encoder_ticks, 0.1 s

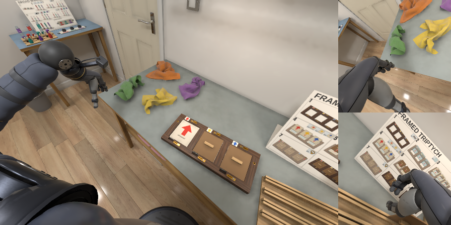R joints 86 108 -101 132 50 -46 49, 393 -444 156, 9 -1 -100, 98 -17 9, 21, tips 15 29 125, 23 65 125, 6 64 125, -10 40 66, -21 39 60. L joints 1 74 16 123 63 -95 48, 423 436 227, -14 -6 -99, -90 -40 16, 96, tips 15 12 123, 21 -106 124, 4 -106 125, -13 -107 122, -28 -104 102. Torso joints 662. Base. Camera 123 27 611, 62 23 -75, 35 -94 0
3031,3278,902,3544,2620,1520,2608,21,15,29,125,23,65,125,6,64,125,-10,40,66,-21,39,60,2063,2890,2228,3443,2762,969,2592,96,15,12,123,21,-106,124,4,-106,125,-13,-107,122,-28,-104,102,662,0,0,2048

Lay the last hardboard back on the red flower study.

3032,3368,905,3479,2720,1634,2434,20,15,29,125,23,65,125,6,65,125,-10,40,66,-21,39,59,2062,2890,2226,3443,2760,971,2593,96,15,12,123,21,-106,124,4,-106,125,-13,-107,122,-28,-104,102,663,0,0,2048
